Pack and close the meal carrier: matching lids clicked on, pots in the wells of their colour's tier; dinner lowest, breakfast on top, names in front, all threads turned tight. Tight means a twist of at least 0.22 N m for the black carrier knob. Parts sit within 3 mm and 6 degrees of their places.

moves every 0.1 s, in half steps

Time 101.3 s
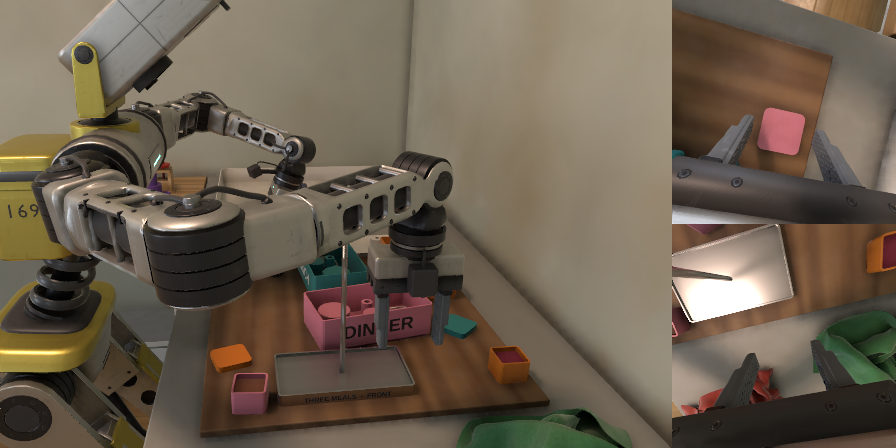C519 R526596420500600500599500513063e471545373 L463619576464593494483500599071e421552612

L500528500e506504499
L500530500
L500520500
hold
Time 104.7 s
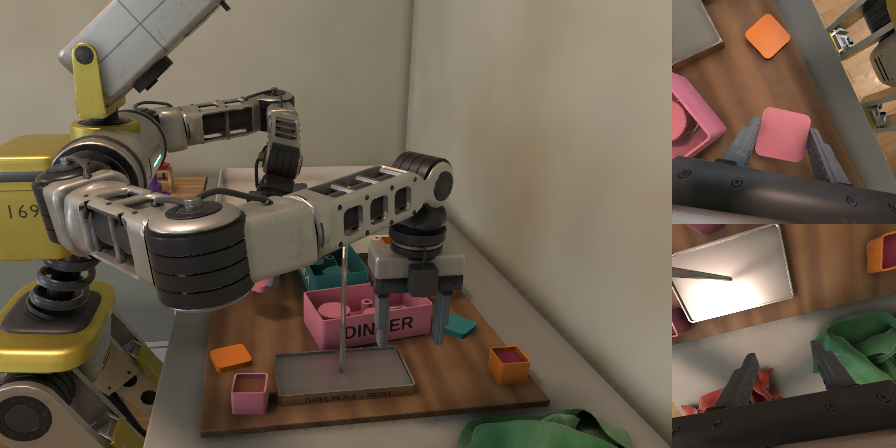C519 R526596420500600500599500513063e471545374 L468608487481593469413499550055e472545575

L510498392498468498500
L510498392498470500500
L510498392500470500500
L508498392500468500500e518482393
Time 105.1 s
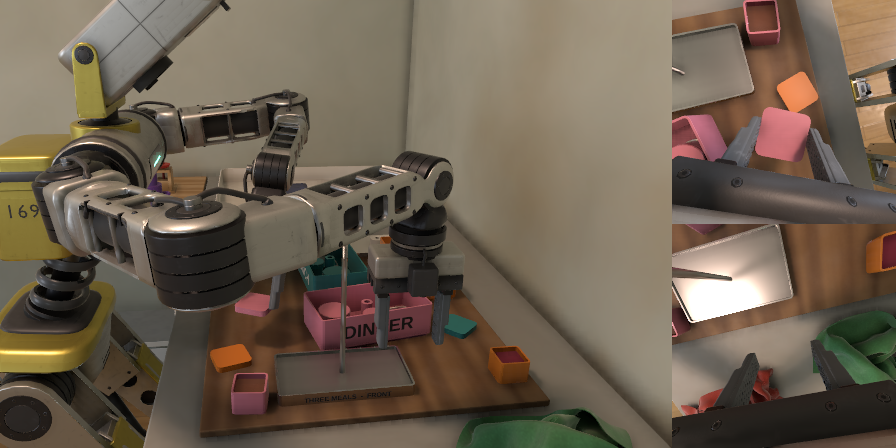C519 R526595420500600500599500513063e471545374 L470607464489593466404499529055e479543554

L507498394500468498500e509484394
L509498396498468498500e502492402
L510496403498470498500e496498405
L508498418500476500500e492496422
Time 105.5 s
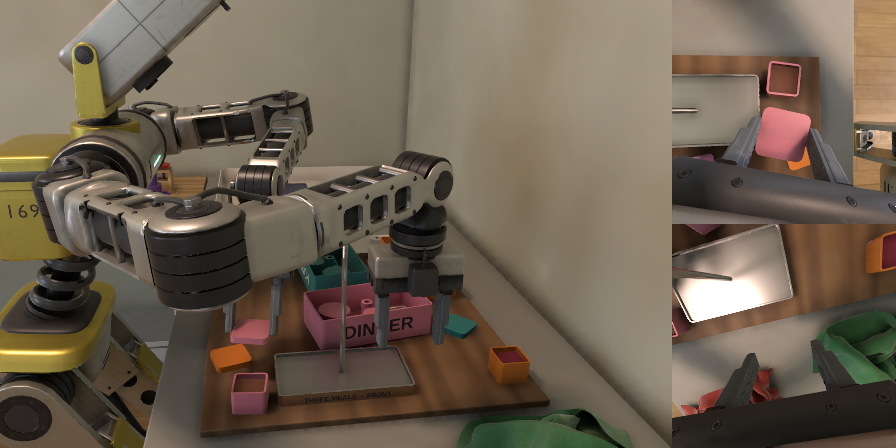C519 R526595420500600500599500513063e471545374 L472607442497593464400500507055e480541532

L506498440500482500500
L504500468
L503500490498496498500
hold
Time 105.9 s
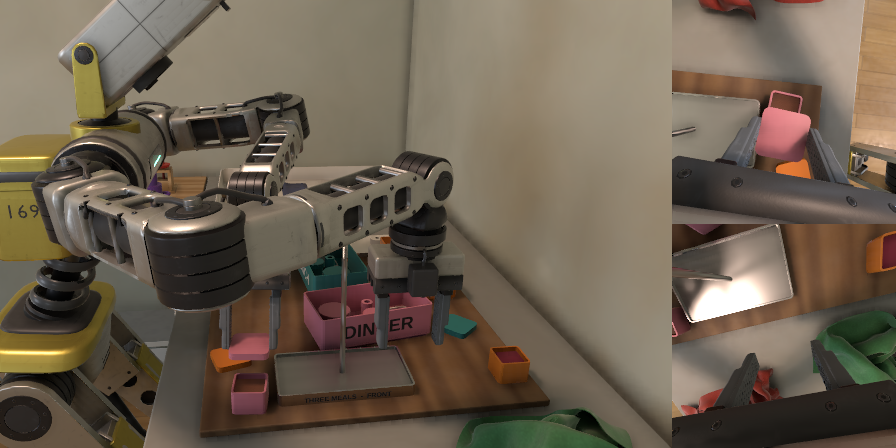C519 R526595420500600500599500513063e471545374 L472607434500593464400500499055e479541524

hold
L502508486498500504500
L504518470493500507500
L505522464491498509500
